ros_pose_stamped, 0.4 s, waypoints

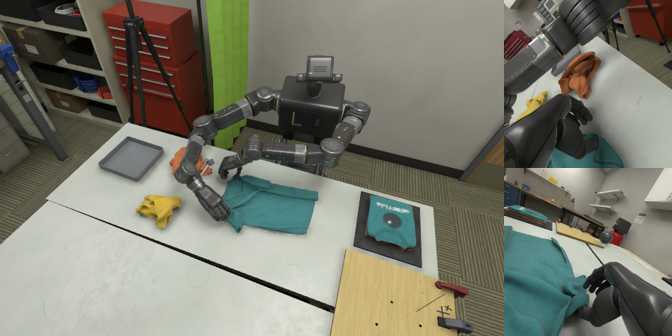R 672 -252 41, 0 43 -90, 57 74 35, 30, tips 15 24 124, 21 70 126, 4 69 125, -13 70 122, -28 72 109. L 464 -287 36, 0 0 -100, 0 100 0, 31, tips 15 -24 124, 21 -70 125, 4 -70 125, -13 -70 122, -28 -72 109. Base. Camera 1304 6 1026, -66 -16 -73, -25 97 2
right_pose: {position: {x: 0.6722, y: -0.2524, z: 0.0408}, orientation: {x: -0.292, y: -0.930, z: -0.211, w: 0.067}}
right_gripper: {position: 0.0303}
right_thumb: {thumb_x: 0.0151, thumb_y: 0.0241, thumb_z: 0.1245}
right_index: {index_x: 0.0212, index_y: 0.0696, index_z: 0.1257}
right_middle: {middle_x: 0.0042, middle_y: 0.0692, middle_z: 0.1249}
right_ring: {ring_x: -0.0126, ring_y: 0.0700, ring_z: 0.1218}
right_little: {little_x: -0.0278, little_y: 0.0717, little_z: 0.1094}
left_pose: {position: {x: 0.4638, y: -0.2866, z: 0.0357}, orientation: {x: -0.002, y: 1.000, z: 0.000, w: 0.002}}
left_gripper: {position: 0.0309}
left_thumb: {thumb_x: 0.0150, thumb_y: -0.0237, thumb_z: 0.1244}
left_index: {index_x: 0.0211, index_y: -0.0696, index_z: 0.1251}
left_middle: {middle_x: 0.0041, middle_y: -0.0696, middle_z: 0.1254}
left_ring: {ring_x: -0.0130, ring_y: -0.0703, ring_z: 0.1218}
left_little: {little_x: -0.0276, little_y: -0.0718, little_z: 0.1090}
base: {forward: 0.0000, left: 0.0000, turn_left: 0.000}

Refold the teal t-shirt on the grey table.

right_pose: {position: {x: 0.6783, y: -0.2764, z: 0.0561}, orientation: {x: -0.295, y: -0.940, z: -0.161, w: 0.051}}
right_gripper: {position: 0.0310}
right_thumb: {thumb_x: 0.0151, thumb_y: 0.0237, thumb_z: 0.1245}
right_index: {index_x: 0.0213, index_y: 0.0696, index_z: 0.1257}
right_middle: {middle_x: 0.0046, middle_y: 0.0698, middle_z: 0.1251}
right_ring: {ring_x: -0.0126, ring_y: 0.0693, ring_z: 0.1215}
right_little: {little_x: -0.0271, little_y: 0.0723, little_z: 0.1090}
left_pose: {position: {x: 0.4642, y: -0.3063, z: 0.0498}, orientation: {x: -0.006, y: 1.000, z: 0.001, w: 0.001}}
left_gripper: {position: 0.0312}
left_thumb: {thumb_x: 0.0152, thumb_y: -0.0238, thumb_z: 0.1245}
left_index: {index_x: 0.0211, index_y: -0.0694, index_z: 0.1250}
left_middle: {middle_x: 0.0038, middle_y: -0.0692, middle_z: 0.1253}
left_ring: {ring_x: -0.0131, ring_y: -0.0703, ring_z: 0.1219}
left_little: {little_x: -0.0273, little_y: -0.0715, little_z: 0.1088}
base: {forward: 0.0001, left: -0.0002, turn_left: 0.000}
